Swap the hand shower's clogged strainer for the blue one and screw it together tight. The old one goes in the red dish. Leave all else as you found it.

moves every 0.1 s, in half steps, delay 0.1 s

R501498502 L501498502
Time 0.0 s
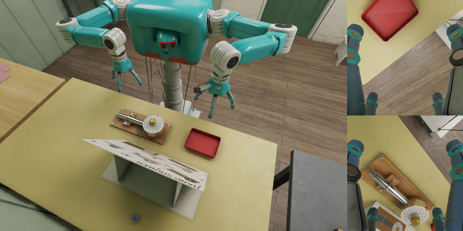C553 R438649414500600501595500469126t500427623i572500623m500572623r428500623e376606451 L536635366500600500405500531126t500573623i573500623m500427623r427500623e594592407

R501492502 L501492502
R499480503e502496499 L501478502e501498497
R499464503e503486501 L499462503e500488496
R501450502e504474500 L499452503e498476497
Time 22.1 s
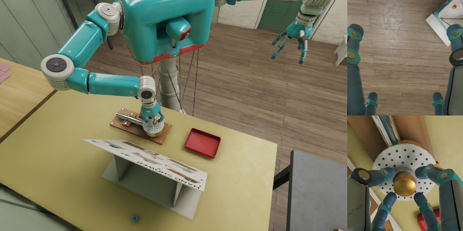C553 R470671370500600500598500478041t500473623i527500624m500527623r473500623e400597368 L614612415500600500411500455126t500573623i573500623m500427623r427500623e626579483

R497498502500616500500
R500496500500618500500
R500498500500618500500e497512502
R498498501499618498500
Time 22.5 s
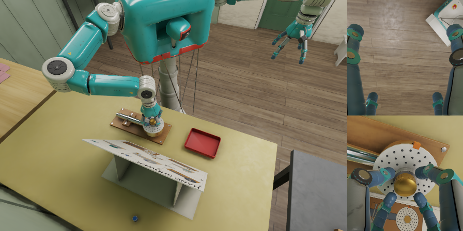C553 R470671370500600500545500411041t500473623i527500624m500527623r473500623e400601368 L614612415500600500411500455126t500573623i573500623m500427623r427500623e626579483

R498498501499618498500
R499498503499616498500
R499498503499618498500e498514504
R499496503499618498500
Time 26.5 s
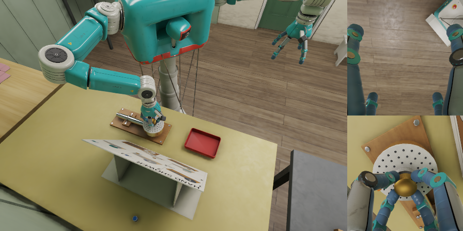C553 R470671370500600500400500506029t500480623i521500624m500522623r479500623e404587366 L614612415500600500411500455126t500573623i573500623m500427623r427500623e626579483

Rt500494500i507500499m500506500r493500500
Rr495500500
Ri504500500m500503500r496500500
R498498501500506500500
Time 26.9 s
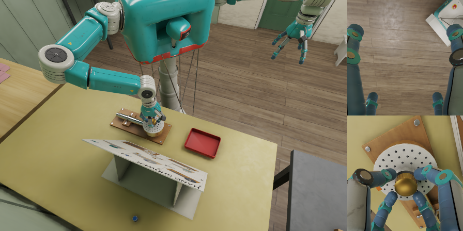C553 R470671370500600500400500506039t500474623i527500623m500527623r474500623e404587366 L614613415500600500411500455126t500573623i573500623m500427623r427500623e626579483

R499498503500544500500t500499500
R499498503500590500500
R499498503499612498500
R500498500499616498500
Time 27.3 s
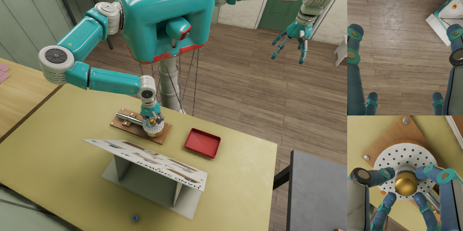C553 R470671370500600500413500549041t500473623i527500623m500527623r473500623e403589366 L614612415500600500411500455126t500573623i573500623m500427623r427500623e626579483

R498498501500618500500
R498496501500616500500
R498498501500616500500e500504500
R500498500499618498500
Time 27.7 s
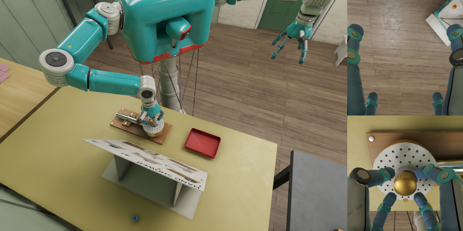C553 R470671370500600500484500599041t500473623i527500623m500527623r473500623e402591367 L614613415500600500411500455126t500573623i573500623m500427623r427500623e626579483

R500496500499616498500
R499496503499618498500
R499498503500618500500
R499498503502616499500
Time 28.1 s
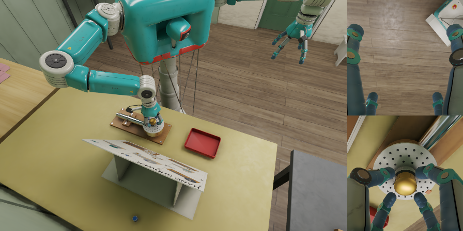C553 R470671370500600500567500574041t500473623i527500623m500527623r473500623e401594367 L614612415500600500411500455126t500573623i573500623m500427623r427500623e626579483

R498498501501618497500
R498498501499618498500
R498498501500616500500e501510502
R501498502500616500500
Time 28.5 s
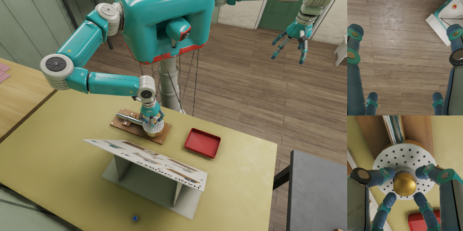C553 R470671370500600500600500494041t500473623i527500623m500527623r473500623e400597368 L614612415500600500411500455126t500573623i573500623m500427623r427500623e626579483

R501498502500616500500
R498498501499616498500
R498498501499618498500e495512503
R499498503499616498500
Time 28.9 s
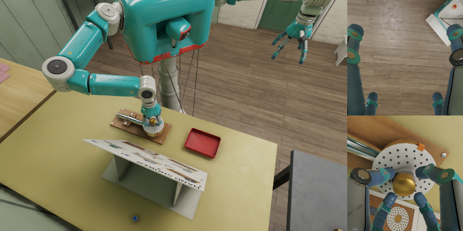C553 R470671370500600500558500419041t500473623i527500623m500527623r473500623e399600368 L614613415500600500411500455126t500573623i573500623m500427623r427500623e626579483

R498498501500618500500
R498498501500618500500
R498498501499618498500e498512504
R499498503499616498500
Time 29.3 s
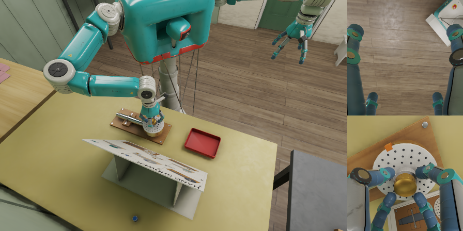C553 R470671370500600500473500404041t500473623i527500623m500527623r473500623e399603369 L614612415500600500411500455126t500573623i573500623m500427623r427500623e626579483

R501496502499616498500
R499498503499610498500t500503500i496500500m500497500r502500500
R498498501499572498500t500505500i495500500m500496500r504500500
Ri494500500m500496500
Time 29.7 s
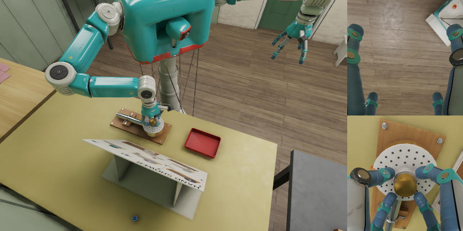C553 R470671370500600500411500455038t500474623i526500623m500526623r474500623e398607370 L614613415500600500411500455126t500573623i573500623m500427623r427500623e626579483

Rt500505500i494500500m500496500r504500500
R498498501500494500500t500505500i494500500m500496500r504500500
R498496501501454502500t500505500i494500499m500496500r504500500
R499496503501408502500t500501500i499500499m500496500r504500500e507480493
